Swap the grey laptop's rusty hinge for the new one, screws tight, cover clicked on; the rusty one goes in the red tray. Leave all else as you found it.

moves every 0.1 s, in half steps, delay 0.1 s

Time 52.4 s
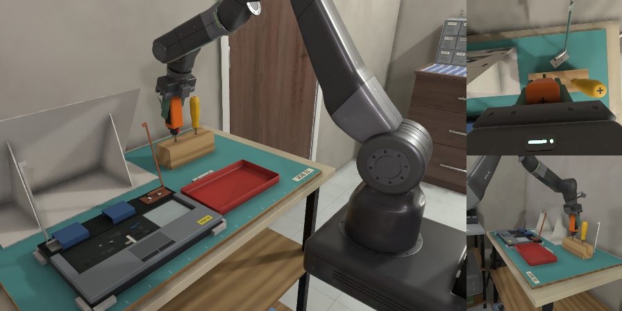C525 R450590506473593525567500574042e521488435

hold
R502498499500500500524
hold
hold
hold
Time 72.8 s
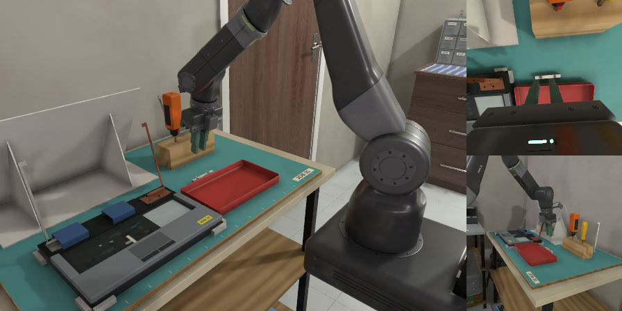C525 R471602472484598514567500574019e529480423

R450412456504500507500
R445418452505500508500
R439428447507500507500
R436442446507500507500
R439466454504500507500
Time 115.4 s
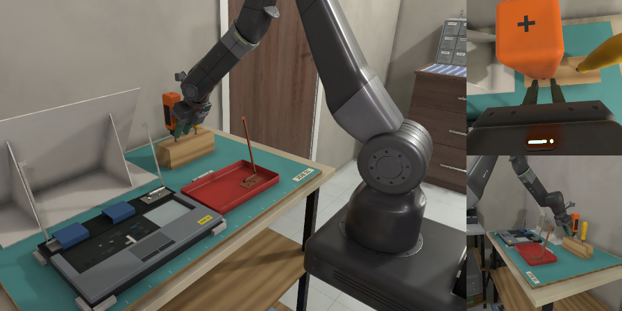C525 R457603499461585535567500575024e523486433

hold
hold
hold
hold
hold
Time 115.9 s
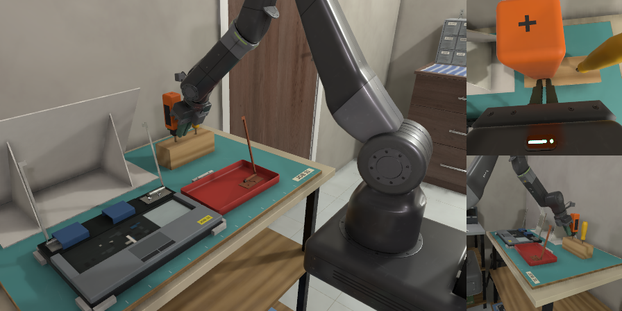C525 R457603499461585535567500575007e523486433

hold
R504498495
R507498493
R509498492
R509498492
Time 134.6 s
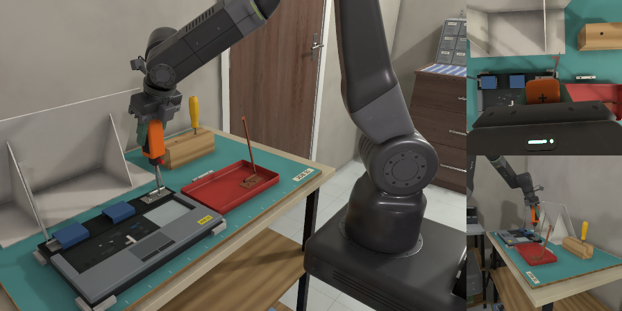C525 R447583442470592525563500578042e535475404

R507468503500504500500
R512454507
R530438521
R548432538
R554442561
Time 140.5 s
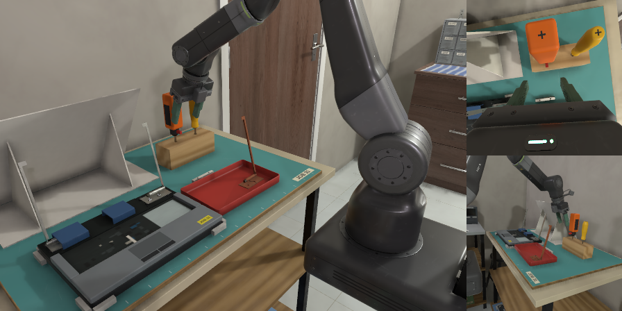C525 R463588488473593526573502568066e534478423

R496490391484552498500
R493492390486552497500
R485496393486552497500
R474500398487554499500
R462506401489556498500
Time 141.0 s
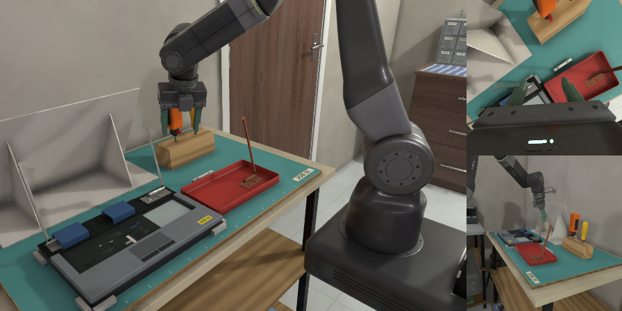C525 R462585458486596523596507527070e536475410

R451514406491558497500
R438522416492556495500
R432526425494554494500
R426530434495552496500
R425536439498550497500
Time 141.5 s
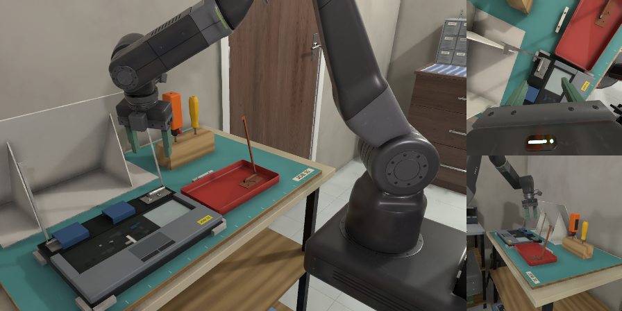C525 R448590433502598519596503473070e521481402

R429546446499546496500
R438554452501542497500
R458558468499532498500
R476556482500520500500
R491544494500512500500
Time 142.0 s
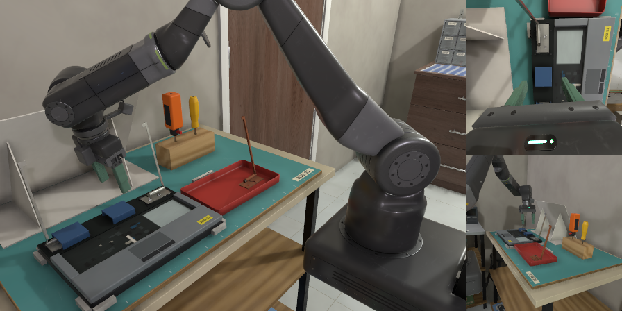C525 R430604419513598516578500437070e500498397

R500528500
R504512502
R503502501
hold
hold
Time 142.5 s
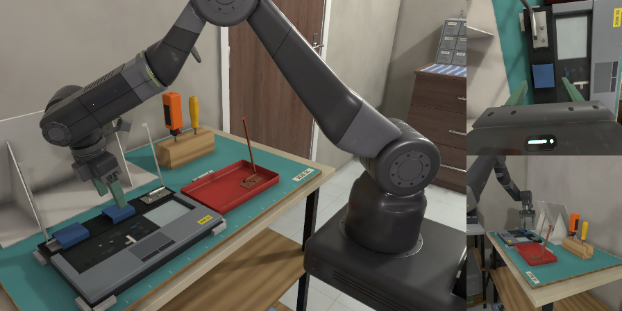C525 R428611419514598515574500433070e496502396

R504512502
R506526506
R509534506
R509534506
R508528505
R505518504
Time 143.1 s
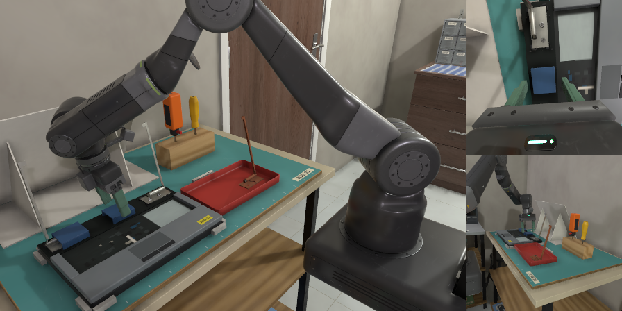C525 R429618420514598515574500433070e493505397

R504508502
hold
hold
R502498499500500500460
R502498499500500500460
R502498499500500500460
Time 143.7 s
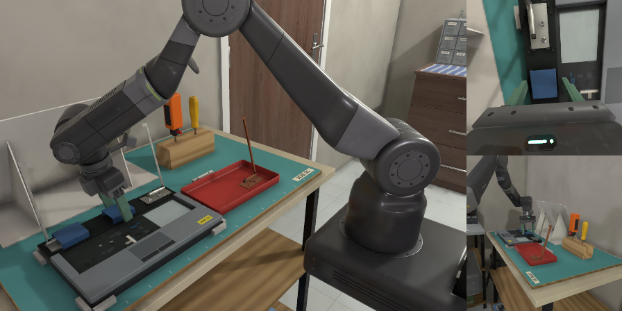C525 R430621420514598515574500433070e492506397

R503498501501500502460
R503498501501500502490
R503498501500500500490
R503498501500500500490
hold
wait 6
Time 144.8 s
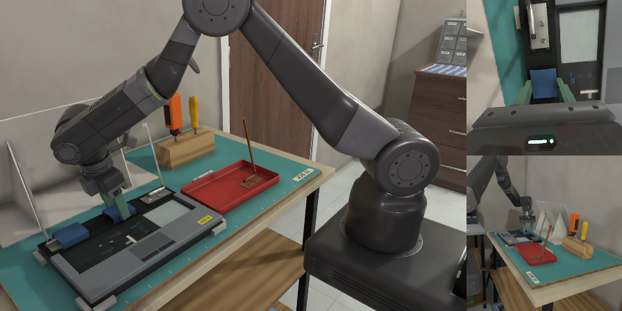C525 R430621420514598516574500433049e492506397

hold
R503490501
R505480504
R518472517
R533470533
R547478550
R556490561
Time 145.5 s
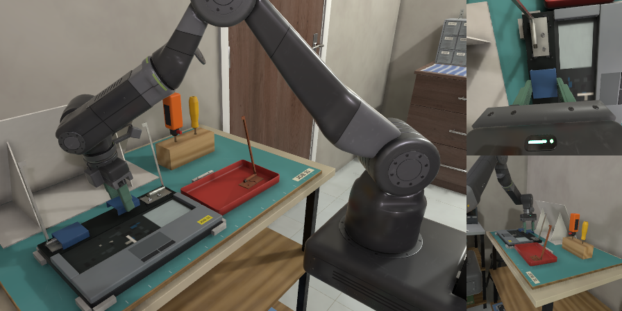C525 R433616424514598515574500433049e496501399

R553500556
R541506545
R529512529
R517512515
R509506506
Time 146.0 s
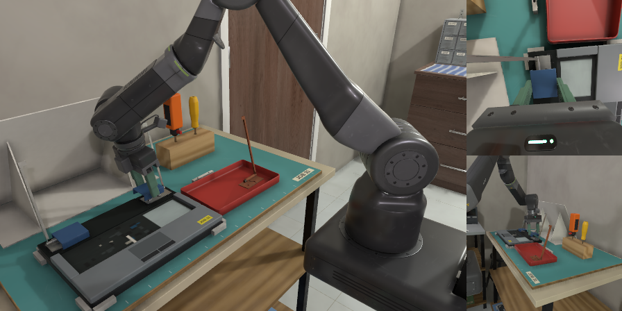C525 R445617437514598515574500433049e501497406

hold
hold
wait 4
R503506501
R503512501
R502512499
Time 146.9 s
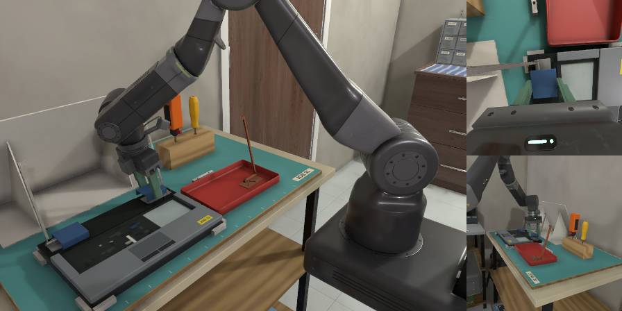C525 R445618438514598516574500433049e500497407

R502508499
R503508501
R502508499
R502510499
R502514499
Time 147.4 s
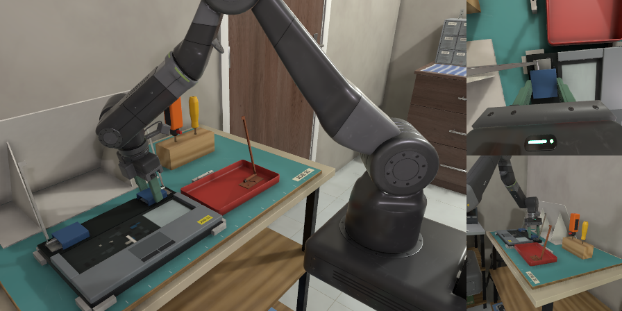C525 R445621438514598516574500433049e499499407

R502516499
R502518499
R502516499
hold
hold
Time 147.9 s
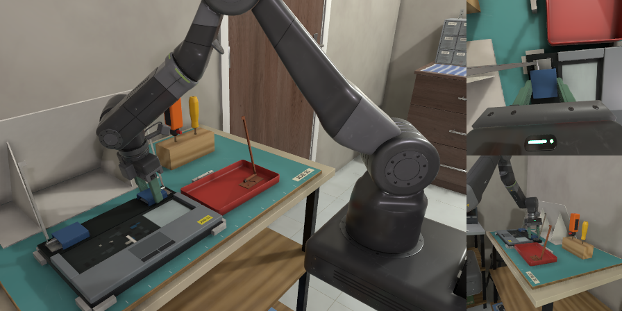C525 R445621438514598516574500433049e499499407

R502508499
R502502499
R502498499
R502494499
hold
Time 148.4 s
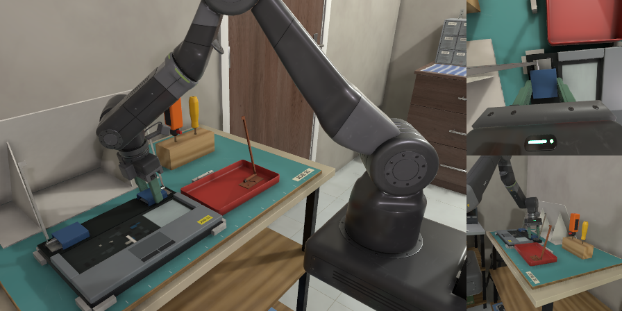C525 R445621438514598516574500433049e499499407

hold
R503498501
R503498501500500500500
hold
hold
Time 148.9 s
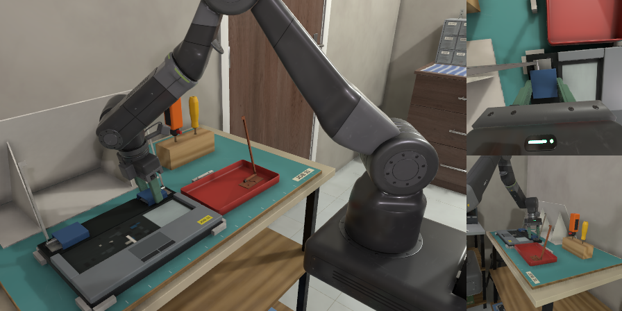C525 R445621438514598516574500433049e499499407

R503498501500500500515
hold
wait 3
R502498499
hold
hold
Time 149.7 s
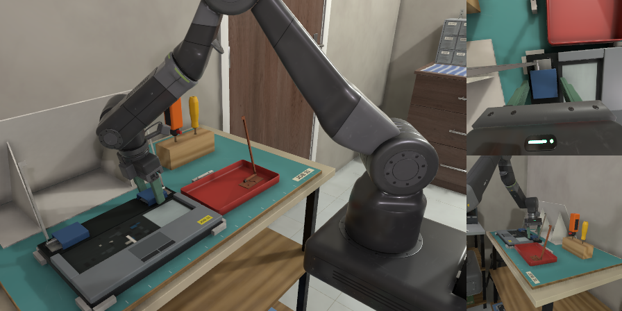C525 R445621438514598516574500433064e499499407

hold
R501482497
R497462492498498501500
R496440483498496501500
R500426474497492499500
R504420462494484499500
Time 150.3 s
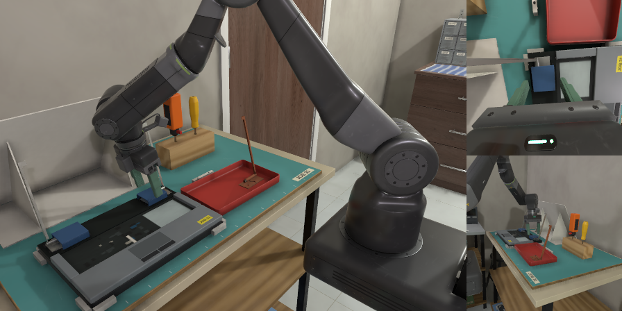C525 R445613436513598515575500434064e503495405

R508420450494478499500
R511426443493476500500
R513436444493474500500
R513448451493476500500
R513458458493480500500
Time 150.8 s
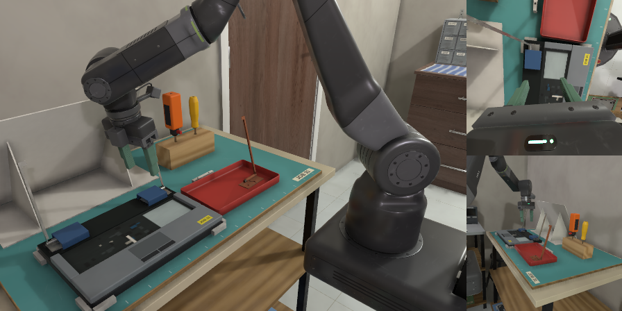C525 R446593423511599513587497451064e515485399

R511472469496486501500
R507482481497490499500
R505490492
hold
hold
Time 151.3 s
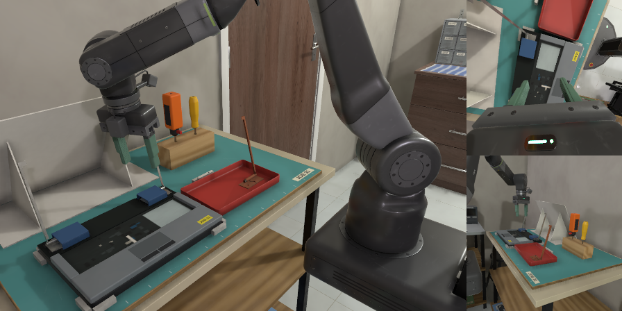C525 R448586415510599510592495462064e521481397

hold
hold
hold
hold
hold
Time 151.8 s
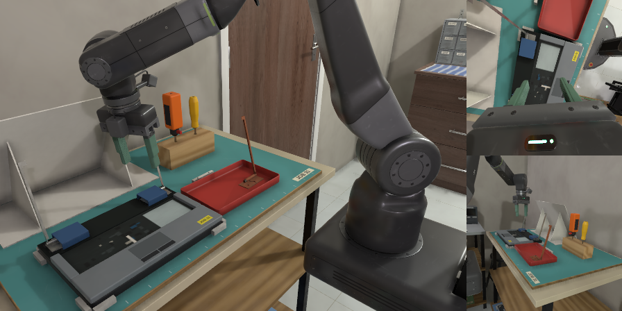C525 R448586415510599510592495462064e521481397

hold
hold
hold
hold
hold
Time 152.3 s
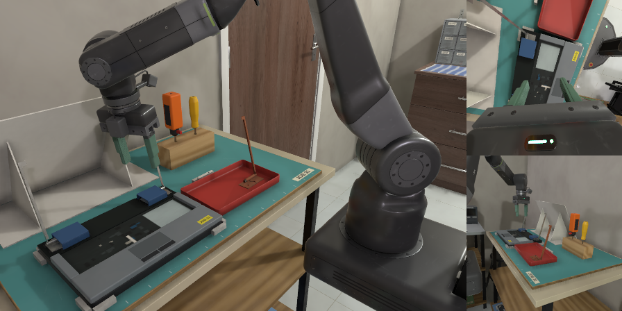C525 R448586415510599510592495462064e521481397

done
